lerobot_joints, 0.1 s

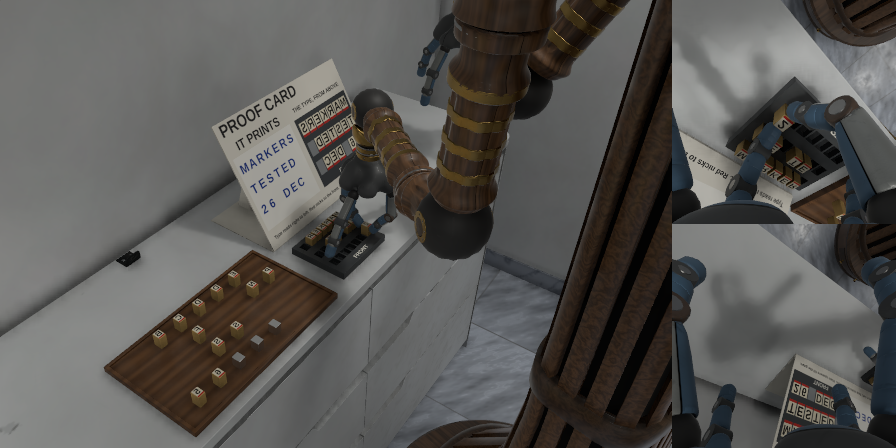R joints -51 27 83 106 -29 -108 -130, 568 -351 1122, 0 0 -100, 0 100 0, 195, tips 0 -110 179, 109 0 179, 0 109 179, -109 0 179. L joints -63 0 34 91 0 -91 41, 481 27 942, 0 0 -100, -98 -21 0, 17, tips 0 18 179, 137 0 165, 0 -18 179, -137 0 164. Torso joints 732. Camera -300 833 1826, 58 -53 -62, -67 -74 1
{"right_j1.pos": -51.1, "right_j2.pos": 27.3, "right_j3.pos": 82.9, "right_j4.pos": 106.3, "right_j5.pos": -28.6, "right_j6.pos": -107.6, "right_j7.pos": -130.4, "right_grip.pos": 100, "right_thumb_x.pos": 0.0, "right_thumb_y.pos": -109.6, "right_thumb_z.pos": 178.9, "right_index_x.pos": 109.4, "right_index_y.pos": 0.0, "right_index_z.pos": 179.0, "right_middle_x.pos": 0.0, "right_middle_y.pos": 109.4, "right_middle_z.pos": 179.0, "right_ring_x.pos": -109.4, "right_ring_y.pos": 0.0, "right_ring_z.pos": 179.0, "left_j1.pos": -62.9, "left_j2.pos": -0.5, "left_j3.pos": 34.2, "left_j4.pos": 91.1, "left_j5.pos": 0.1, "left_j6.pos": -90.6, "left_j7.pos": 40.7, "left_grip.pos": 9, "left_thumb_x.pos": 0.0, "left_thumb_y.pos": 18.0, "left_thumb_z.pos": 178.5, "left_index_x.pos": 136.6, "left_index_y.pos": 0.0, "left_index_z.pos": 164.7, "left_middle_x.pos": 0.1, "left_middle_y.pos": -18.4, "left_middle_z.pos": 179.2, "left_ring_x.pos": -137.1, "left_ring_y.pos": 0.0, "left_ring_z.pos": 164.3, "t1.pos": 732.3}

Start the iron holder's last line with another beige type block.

{"right_j1.pos": -51.1, "right_j2.pos": 27.4, "right_j3.pos": 82.9, "right_j4.pos": 106.3, "right_j5.pos": -28.6, "right_j6.pos": -107.6, "right_j7.pos": -130.4, "right_grip.pos": 100, "right_thumb_x.pos": 0.0, "right_thumb_y.pos": -109.6, "right_thumb_z.pos": 178.9, "right_index_x.pos": 109.4, "right_index_y.pos": 0.0, "right_index_z.pos": 179.0, "right_middle_x.pos": 0.0, "right_middle_y.pos": 109.4, "right_middle_z.pos": 179.0, "right_ring_x.pos": -109.4, "right_ring_y.pos": 0.0, "right_ring_z.pos": 179.0, "left_j1.pos": -62.8, "left_j2.pos": -0.4, "left_j3.pos": 34.2, "left_j4.pos": 90.5, "left_j5.pos": 0.0, "left_j6.pos": -90.0, "left_j7.pos": 40.5, "left_grip.pos": 1, "left_thumb_x.pos": 0.0, "left_thumb_y.pos": 17.0, "left_thumb_z.pos": 178.5, "left_index_x.pos": 137.5, "left_index_y.pos": 0.0, "left_index_z.pos": 164.4, "left_middle_x.pos": 0.0, "left_middle_y.pos": -15.2, "left_middle_z.pos": 177.6, "left_ring_x.pos": -137.1, "left_ring_y.pos": 0.0, "left_ring_z.pos": 165.3, "t1.pos": 732.3}
